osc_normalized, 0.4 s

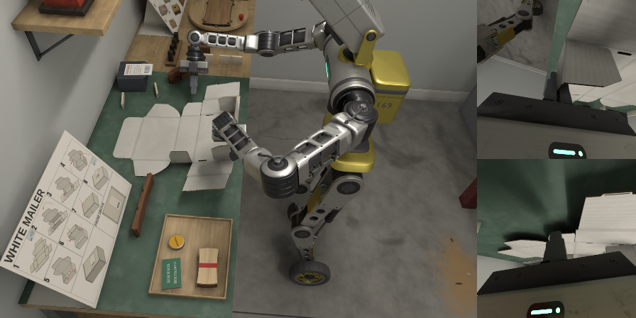R 577 -207 66, 0 57 -82, -100 0 0, 0. L 391 90 113, -12 -50 -86, 99 0 -13, 3. Base. Camera 352 977 1082, 1 -64 -77, -100 -6 4

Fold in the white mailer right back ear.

[-0.034, 0.126, -0.192, 0.000, 0.000, 0.000, 1.00, 0.000, 0.000, 0.000, 0.000, 0.000, 0.000, 0.99, 0.000, 0.000, 0.000]
